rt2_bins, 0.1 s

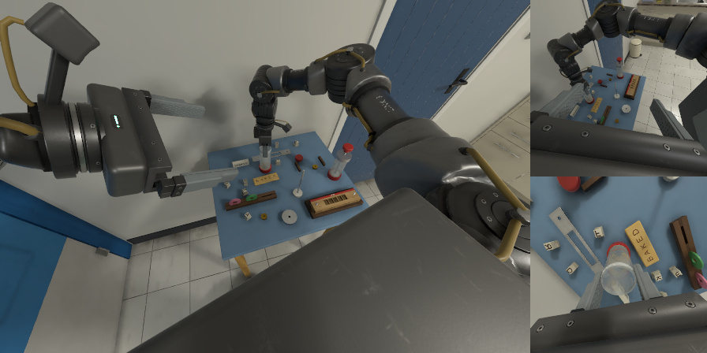R 600 -299 129, 0 0 -100, -87 49 0, 48. L 323 -57 498, 15 -86 -50, -97 -2 -25, 110. Camera 113 -34 672, 53 -29 -80, -47 -88 0

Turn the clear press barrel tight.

0 128 128 127 128 127 86 159 128 128 128 128 128 128 0
